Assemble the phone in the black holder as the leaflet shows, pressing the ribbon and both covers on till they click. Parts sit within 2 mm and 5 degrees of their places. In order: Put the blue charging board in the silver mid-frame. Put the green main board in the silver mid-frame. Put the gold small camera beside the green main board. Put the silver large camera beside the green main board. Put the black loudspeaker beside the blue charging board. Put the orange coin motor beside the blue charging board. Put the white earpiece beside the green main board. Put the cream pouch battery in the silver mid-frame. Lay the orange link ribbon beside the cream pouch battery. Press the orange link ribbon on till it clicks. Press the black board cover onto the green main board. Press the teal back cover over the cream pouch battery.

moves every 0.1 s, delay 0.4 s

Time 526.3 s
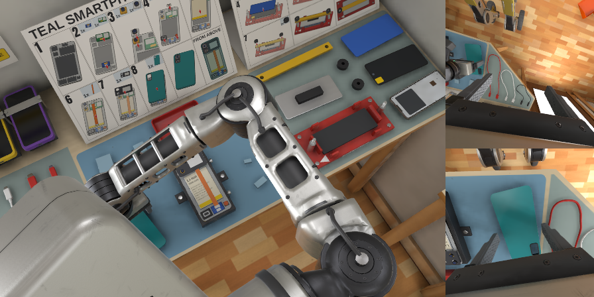C567 R452743307500600500424500435087e513662336 L410679263500600500416500446110e392609194

hold
R500500500500500500481
hold
hold
hold
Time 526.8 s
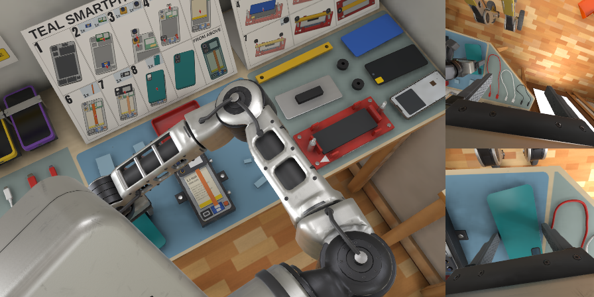C567 R452746307500600500423500436087e513664335 L410679263500600500416500446110e392609194

hold
hold
R500501500500500500504
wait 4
R500495500
R500489500
R502482501
R505480503
R513483508500502500500
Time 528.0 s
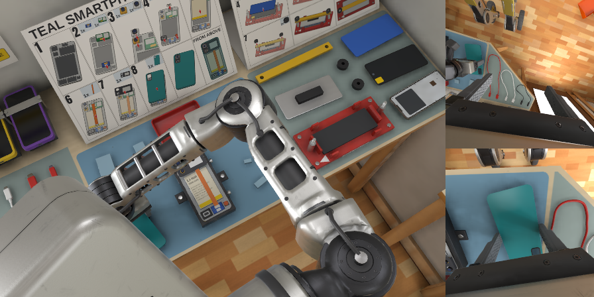C567 R452746307500600500423500436076e513664335 L410679263500600500416500446110e392609194

R522490513500504500500
R532496519500505500500
R538499522499505499500
R539500524499506499500
R539500524500506500500
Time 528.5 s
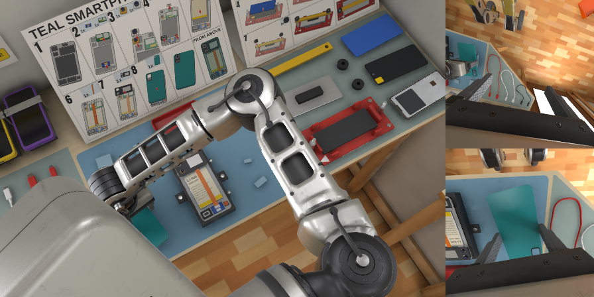C567 R456737309499600500422500437076e517659338 L410679263500600500416500446110e392609194

R540501523501506500500
R540501522500506499500
R534502520500505499500
R527504516500504500500
R517505510e516498498
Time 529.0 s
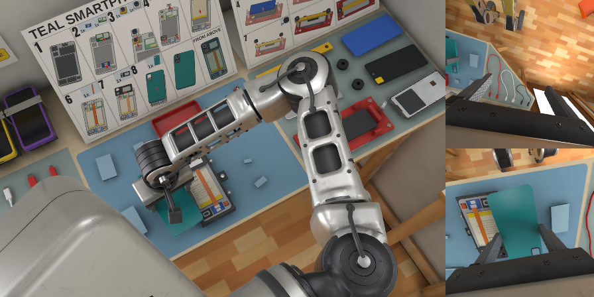C567 R476737321499600500416499446076e538656343 L410679263500600500416500446110e392609194

R509504505
hold
R501502500
hold
R500500500
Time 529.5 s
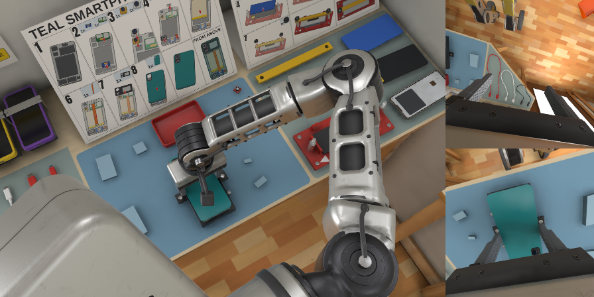C567 R490738330499600500412500452076e555655343 L410679263500600500416500446110e392608194

hold
R500503500500501500500
R500506500
R500507500
R499506500
R500507500
R500508500
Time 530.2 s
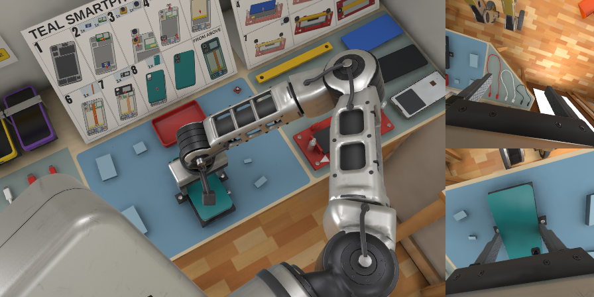C567 R491739330500600500412500452076e556655343 L410679263500600500416500446110e392608195

R500510500
R500512500
R501513500
hold
hold
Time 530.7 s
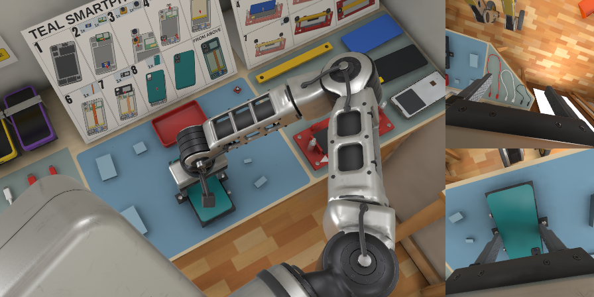C567 R491742330500600500412500453076e555657343 L410679262500600500416500446110e392608195

R500511500
R500510500
R500505500
R500501500
R500500500
R500500500499500500510
R500500500499500500506
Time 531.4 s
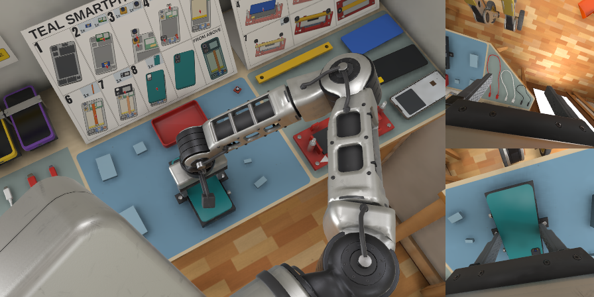C567 R491742330500600501412500452076e555657343 L410679262500600500416500446110e392608195

R500498500
R500491500
R500481499
R501470498
R502462497500500500528
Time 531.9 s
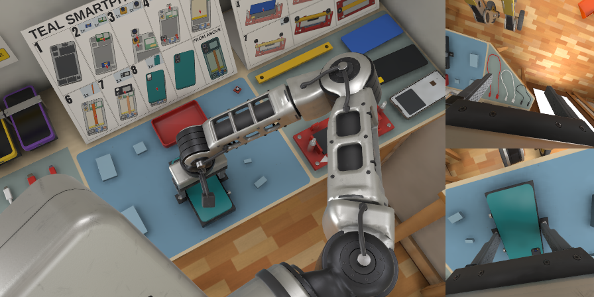C567 R491742330500600500412500453082e555657343 L410679263500600500416500446110e392608195

R503459495
R503459493
R504464493e507481498
R504472494
R503481495
